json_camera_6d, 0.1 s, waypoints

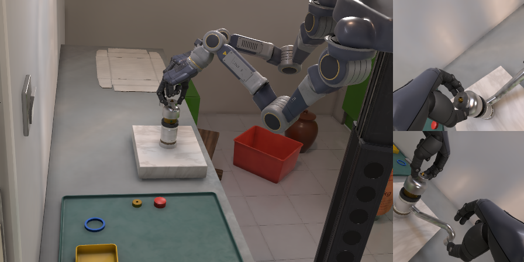R -76 -165 1779, -40 88 26, -76 -15 -64, 46, tips 15 17 124, 24 77 125, 7 77 125, -10 40 66, -21 39 60. L -78 -100 1619, -11 88 46, 98 1 22, 30, tips 15 -24 124, 24 -69 126, 6 -69 125, -10 -40 60, -21 -39 55. Base. Camera 884, 11 -88 -46
{"right": {"position": [-0.076, -0.165, 1.779], "rotation": [0.520, 0.448, -0.727, -0.756, -0.154, -0.636], "gripper": 0.046, "thumb": [0.015, 0.017, 0.124], "index": [0.024, 0.077, 0.125], "middle": [0.007, 0.077, 0.125], "ring": [-0.010, 0.040, 0.066], "little": [-0.021, 0.039, 0.060]}, "left": {"position": [-0.078, -0.100, 1.619], "rotation": [-0.193, -0.473, 0.860, 0.975, 0.005, 0.222], "gripper": 0.030, "thumb": [0.015, -0.024, 0.124], "index": [0.024, -0.069, 0.126], "middle": [0.006, -0.069, 0.125], "ring": [-0.010, -0.040, 0.060], "little": [-0.021, -0.039, 0.055]}, "base": [0.000, 0.000, 0.000]}

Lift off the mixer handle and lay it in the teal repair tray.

{"right": {"position": [-0.076, -0.166, 1.779], "rotation": [0.520, 0.448, -0.727, -0.756, -0.154, -0.636], "gripper": 0.046, "thumb": [0.015, 0.016, 0.124], "index": [0.023, 0.077, 0.125], "middle": [0.007, 0.077, 0.125], "ring": [-0.010, 0.040, 0.067], "little": [-0.021, 0.039, 0.060]}, "left": {"position": [-0.075, -0.117, 1.607], "rotation": [-0.201, -0.476, 0.856, 0.974, -0.002, 0.227], "gripper": 0.015, "thumb": [0.016, -0.038, 0.121], "index": [0.023, -0.063, 0.124], "middle": [0.006, -0.062, 0.123], "ring": [-0.010, -0.041, 0.057], "little": [-0.021, -0.039, 0.054]}, "base": [0.000, 0.000, 0.000]}
